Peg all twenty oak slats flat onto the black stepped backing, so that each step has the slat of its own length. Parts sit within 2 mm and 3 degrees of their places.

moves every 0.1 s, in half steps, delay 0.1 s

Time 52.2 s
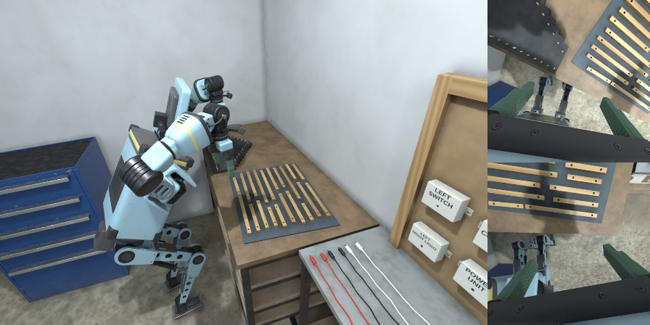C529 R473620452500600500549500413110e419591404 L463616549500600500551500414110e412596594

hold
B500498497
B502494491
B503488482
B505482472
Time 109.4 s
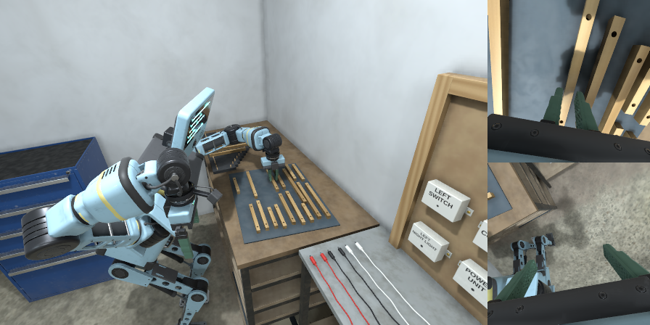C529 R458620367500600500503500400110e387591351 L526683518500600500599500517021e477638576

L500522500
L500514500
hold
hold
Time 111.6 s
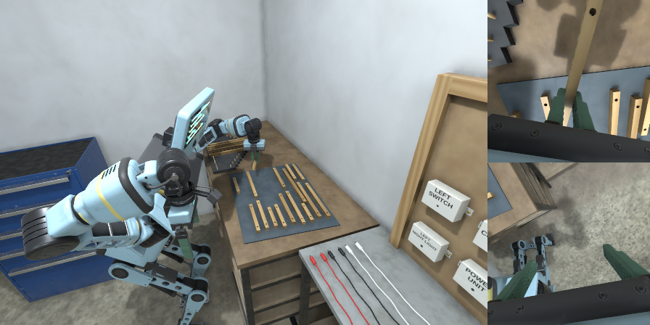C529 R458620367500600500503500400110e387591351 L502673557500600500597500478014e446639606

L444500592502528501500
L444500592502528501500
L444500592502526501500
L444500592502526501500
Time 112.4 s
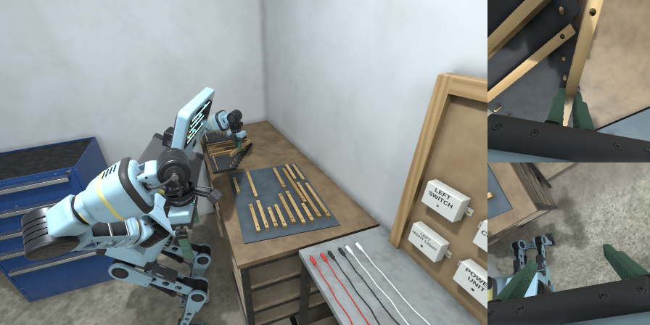C529 R458620367500600500503500400110e387591351 L477673597501600500580499441014e407646617

L444500592502528501500
Re499500502 L444500592502528501500e439518497
L444500592500528500500
L444500592500528500500e448506491
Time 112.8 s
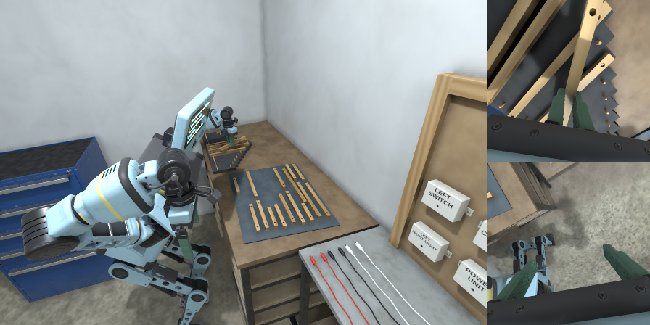C529 R458620367500600500503500400110e387591351 L466673614500600500568500427014e396648616

L444500592502528501500e451488490
L445500591502528501500e452472489
L444500592500528500500e459464489
L444500592500528500500e466462489
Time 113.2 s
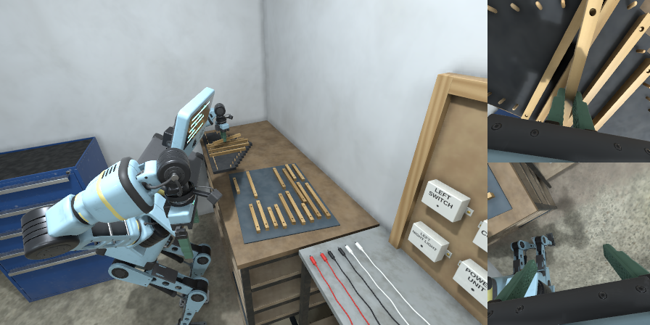C529 R458620367500600500503500400110e387591351 L453674634500600500552500414014e385646614

L445500593503528499500e474460489
L448500590503526499500e482458490
L454504577503522499500e493474495
L465512561500518500500
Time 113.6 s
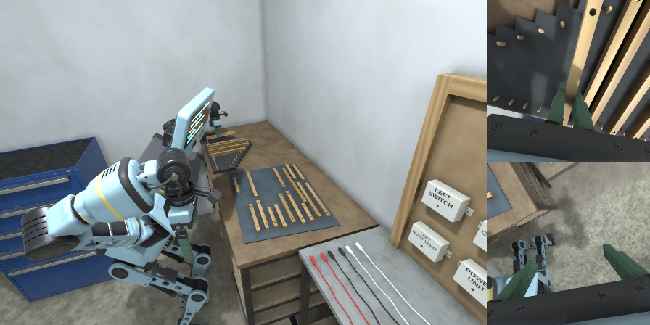C529 R458620367500600500503500400110e387591351 L441673654500600500534500406014e380638612

L478518538500512500500
L489518519502506501500
L495512507
hold
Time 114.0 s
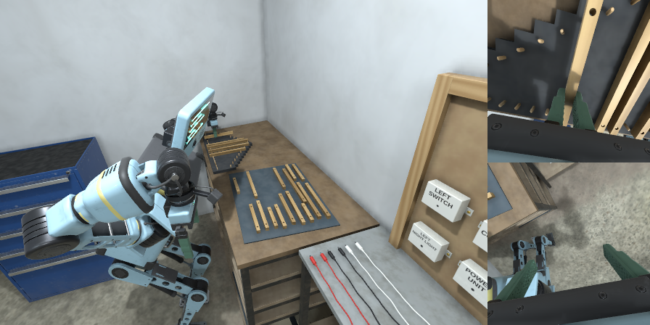C529 R458620367500600500503500400110e387591351 L436677661499600500527500404014e379637612

hold
hold
L500508500
L500516500
L500518500
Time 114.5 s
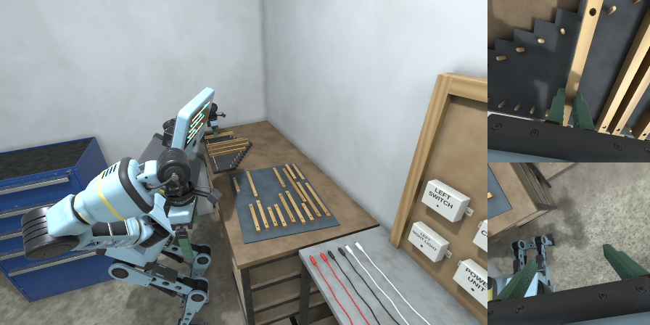C529 R458620367500600500503500400110e387591351 L436678661499600500527501404014e379637612

L500518500
L500522500
L501524498499500497500
L500518500
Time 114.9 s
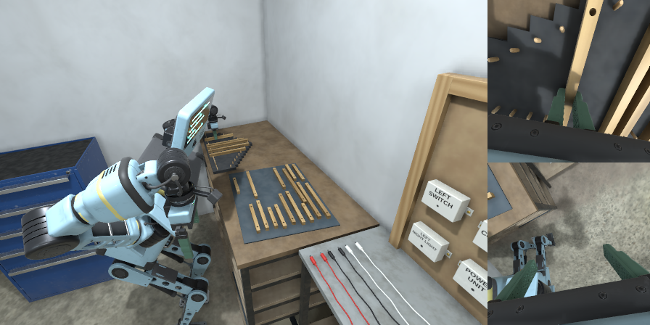C529 R458620367500600500503500400110e387591351 L436682661499600500527501404014e379637612

hold
hold
hold
L500502500500500500510
L500502500500500500507
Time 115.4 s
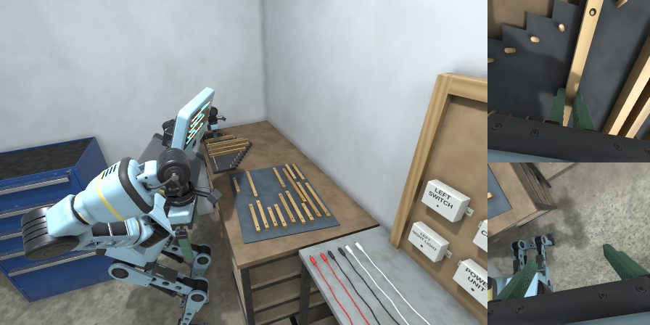C529 R458620367500600500503500400110e387591351 L436684661500600500527500404014e378637611

hold
L502502501
L502498501
L500472500
L501446496500502500500
